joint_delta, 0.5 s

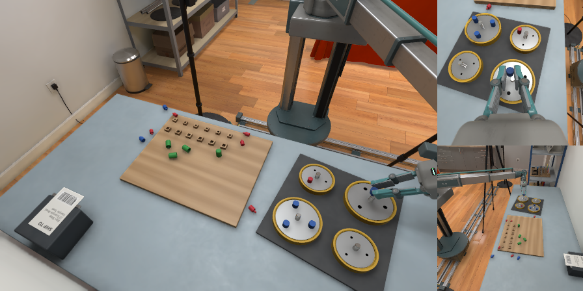R joints -28 88 255 257 -47 -103 -76, 936 287 88, 13 -74 -66, -99 -17 0, 15. Torso joints 628. Base. Camera 1369 97 633, -58 -32 -75, -41 91 -7

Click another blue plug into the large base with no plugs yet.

R462464518518403467523485 B500500500
